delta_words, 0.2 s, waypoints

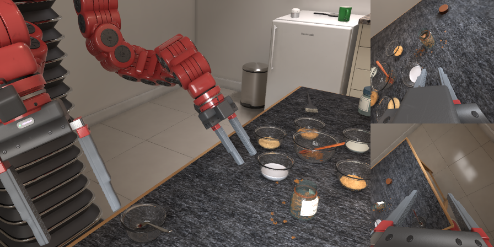R -132 289 357, 38 90 -21, -90 30 -30, 80. L 137 430 750, 53 77 -34, -78 29 -56, 30. Camera 1296, 0 42 91, 100 1 0

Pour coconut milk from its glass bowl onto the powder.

R right 0 L right 26 down 14 away 31 tipaway 3 tipright 2
